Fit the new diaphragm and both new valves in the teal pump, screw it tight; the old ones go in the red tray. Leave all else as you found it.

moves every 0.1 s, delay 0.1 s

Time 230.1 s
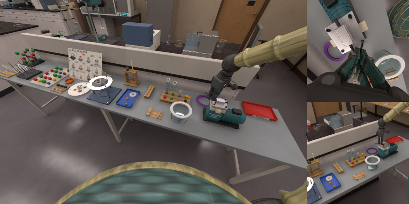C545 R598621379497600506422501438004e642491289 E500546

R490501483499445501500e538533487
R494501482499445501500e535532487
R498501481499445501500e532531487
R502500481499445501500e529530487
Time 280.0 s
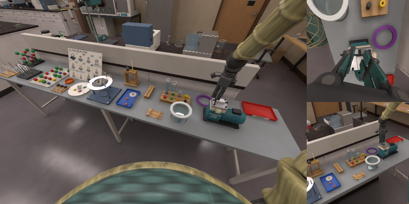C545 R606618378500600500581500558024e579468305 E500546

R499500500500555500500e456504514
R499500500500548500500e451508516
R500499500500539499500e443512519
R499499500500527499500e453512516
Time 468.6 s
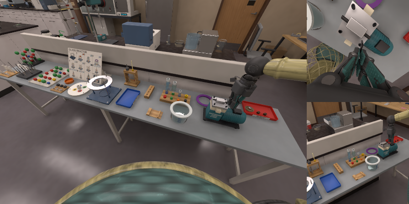C545 R621618359500600493600500500004e677525262 E500546

hold
R499499499500500500500
hold
hold
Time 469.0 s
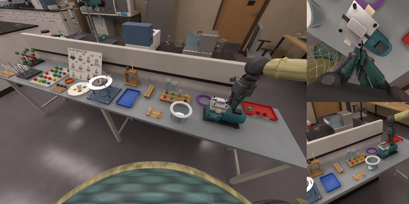C545 R621618359501600493600500502004e677525262 E500546

hold
R499499494498498500500
R499498489497496500500
R499499491
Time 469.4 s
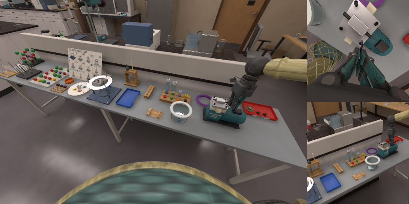C545 R621617357501600491600500505004e677525261 E500546

R499501495
hold
hold
hold
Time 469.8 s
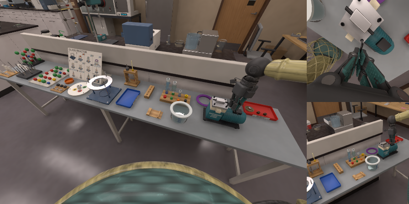C545 R621618355501600491600500506004e677526261 E500546

R499500499
R498502499500501500500
R498502499500502500500
R499502499500503500500e501503500
R499502499500504500500e501502500
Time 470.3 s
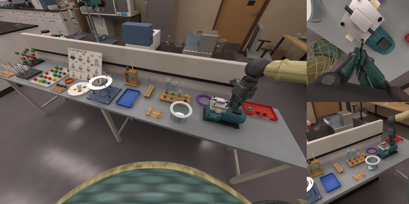C545 R620618355501600491600500504004e677526261 E500546

R498502500499504500500e499500504
hold
hold
R500503500500500500500
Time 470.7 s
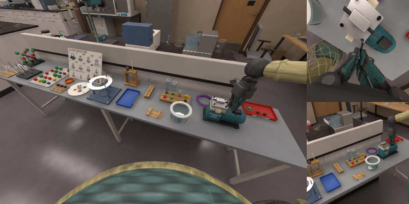C545 R620619355500600490600500499004e678526261 E500546

hold
hold
R499500500499502500500
R498499500499505500500
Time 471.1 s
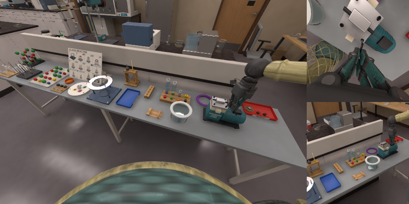C545 R620619355500600491600500499004e678527261 E500546

R496498500499509500500
R495499500500513500500
R495500500500511500500
R497501501500506500500
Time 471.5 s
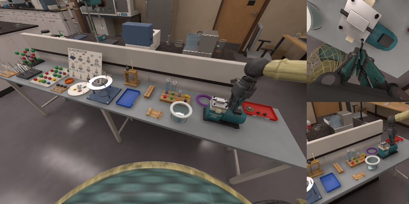C545 R619618355499600490599500487004e677525261 E500546

R498501500500504500500
R498502499500503500500
R498502499500503500500
R498502500500504500500
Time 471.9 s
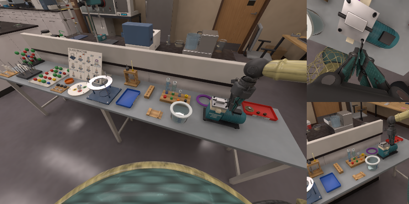C545 R618619355498600491598500479004e676524262 E500546

R499502500499503500500
hold
hold
R499500500499502500500
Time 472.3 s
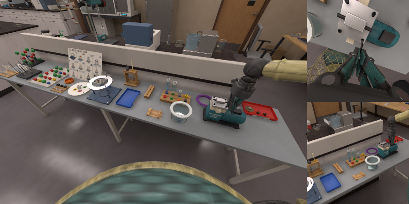C545 R618619355498600491597499475004e676523262 E500546

R498499500499504500500
R496499501500509500500e500500501
R495499502500513500500
R497500501500510500500
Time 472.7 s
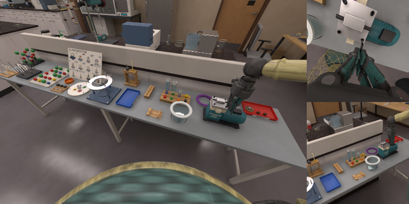C545 R617618355498600491595499468004e676523262 E500546

R498501501500506500500
R498501500500504500500
R498502499500503500500
R498502500500504500500
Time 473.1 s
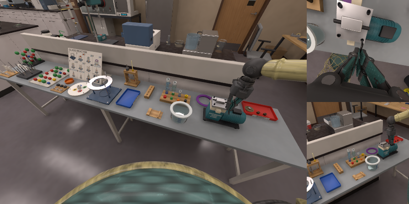C545 R616619356497600491590499457004e675522263 E500546

R498502500500504501500
R498502500499503501500
R499502500
hold
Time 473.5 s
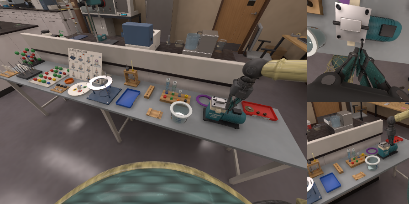C545 R615619356496600492588500452004e675521263 E500546

hold
R499500500500501500500
R498499500499503500500
R497498501499508500500
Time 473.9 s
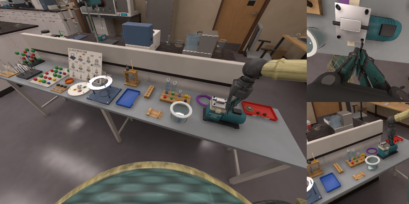C545 R615619356496600492587499451004e674521263 E500546

R496499503500513500500
R497500502500511500500
R498501501500506500500
R498501500501504500500e502503498
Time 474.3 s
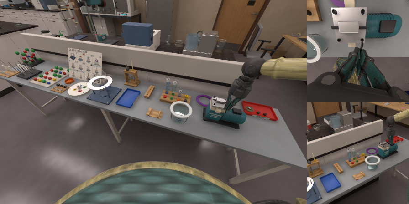C545 R614619357495600492580499439004e673519264 E500546

R498502499501503500500
R498502500500503501500
R498502501499504501500
R499502501
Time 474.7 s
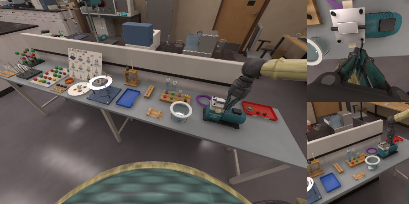C545 R614619357495600493576500435004e674519264 E500546

hold
hold
R499500500500502500500
R498499501499504500500
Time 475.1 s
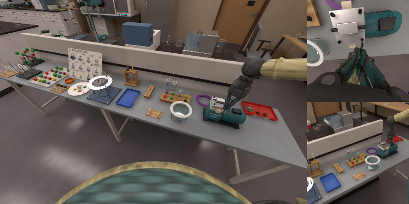C545 R613619358494600493575500433004e673519264 E500546

R497498502499509500500
R497499503500513500500
R497500502501511500500
R498501501500506500500
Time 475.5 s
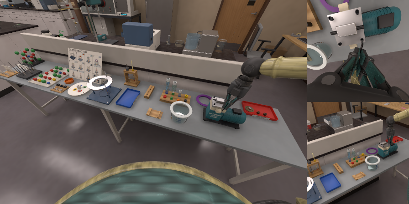C545 R613618358493600493565499424004e672517265 E500546

R498501500500503500500
R498501500500503500500
R498502501500504500500
R499502501500504501500
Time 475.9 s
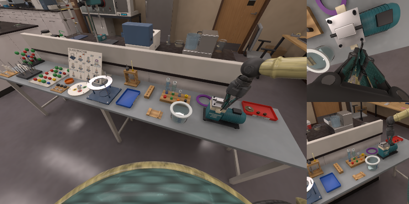C545 R612619359493600494560499420004e671515265 E500546

R499502501500503501500
hold
hold
R499500500499501500500e501503501
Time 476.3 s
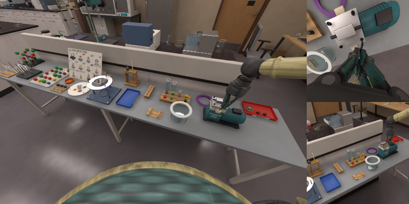C545 R612619359493600495556500417004e671515266 E500546

R499499501499503500500
R498498503500508500500
R497499504500513500500
R498500503500511500500
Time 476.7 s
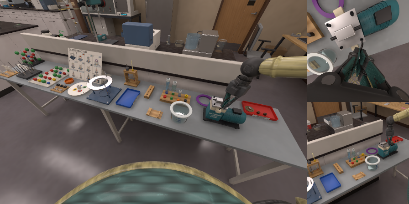C545 R611618360492600495548499412004e670514266 E500546

R499501501500506500500
R499501500501504500500
R498502500500503500500
R498502501500503500500
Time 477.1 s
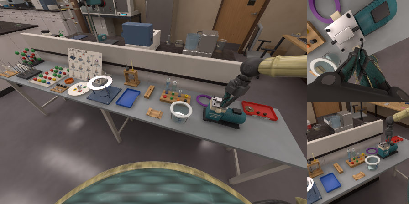C545 R611619361492600496540500408004e669513267 E500546

R499502501500504501500
R500502501500503501500
hold
hold
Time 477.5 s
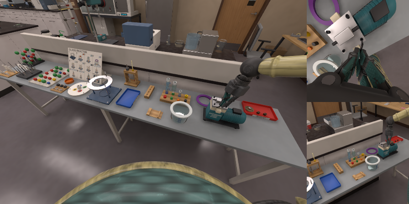C545 R611619361492600497535500406004e669512267 E500546

R499500500499502500500
R499499501499504500500
R499498503500509500500
R498498504500512500500e498497501
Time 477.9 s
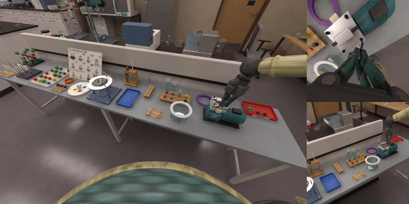C545 R611619361492600496532499405004e668511267 E500546

R498500503500510500500
R499502502500506500500
R499502501500504500500
R498501501501503500500
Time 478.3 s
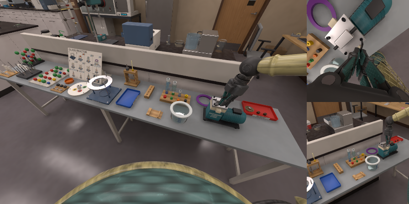C545 R610618363491600497518499402004e667510268 E500546

R499502501500504500500
R500502501500504501500
R500502501500503501500
hold
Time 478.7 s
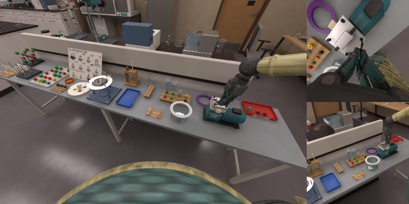C545 R610619363491600498513500401004e667509269 E500546

hold
R500498499500497500500
R500495497500494500500
R500494495500487500500
